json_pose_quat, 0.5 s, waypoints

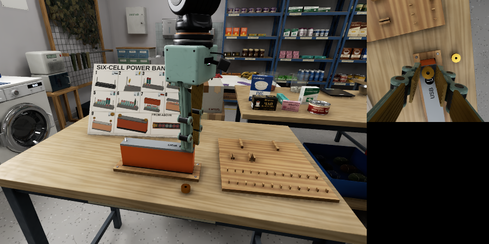R 619 -577 112, 0 0 -100, 29 96 0, 31. Base. Camera 552 -119 363, 17 -90 -40, -98 -19 1
{"arm": {"position": [0.619, -0.577, 0.112], "rotation": [0.001, 0.148, 0.989, 0.000], "gripper": 0.031}, "base": [0.000, 0.000, 0.000]}

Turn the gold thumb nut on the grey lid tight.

{"arm": {"position": [0.619, -0.578, 0.112], "rotation": [0.001, -0.255, 0.967, 0.000]}}
